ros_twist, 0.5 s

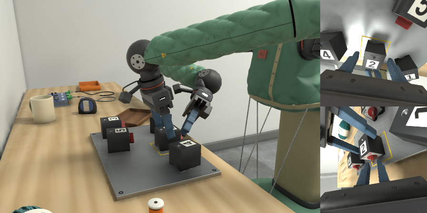R 733 292 848, 67 50 -55, -1 -73 -68, 20. L 802 300 866, -26 0 -97, -1 -100 0, 74. Camera 1074 946 1130, -36 -89 -27, -93 38 -2

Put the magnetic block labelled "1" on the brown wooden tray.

right_twist: {linear: {x: -0.035, y: -0.105, z: 0.064}, angular: {x: -0.22, y: -0.04, z: 0.35}}
right_gripper: {position: 0.026}
left_twist: {linear: {x: -0.002, y: -0.051, z: 0.090}, angular: {x: 0.01, y: -0.03, z: 0.37}}
left_gripper: {position: 0.074}
